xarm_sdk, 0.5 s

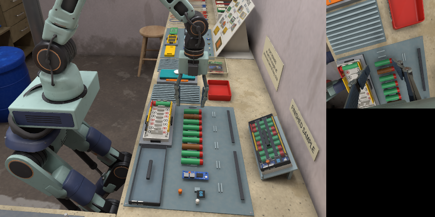R 465 57 859, -1 1 -100, 100 -2 -1, 75. Camera 439 -811 1421, -7 82 -57, 100 8 -1
arm.set_servo_cartesian([464.6, 56.9, 858.7, -179.4, -0.6, 89.1])
arm.set_gripper_position(461)

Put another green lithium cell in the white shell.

arm.set_servo_cartesian([475.3, 54.4, 852.0, -179.9, -0.6, 89.1])
